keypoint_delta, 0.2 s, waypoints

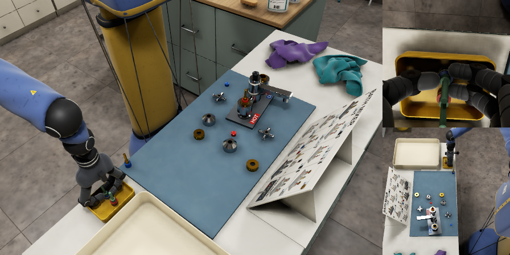R -328 863 514, 0 100 0, 64 0 77, 9, tips 0 -20 159, 15 12 161, -15 12 161. Camera 885, -5 74 67, 100 7 0

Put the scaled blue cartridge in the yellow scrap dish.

R500500500506499508494499493t500504498i500497499m500497499
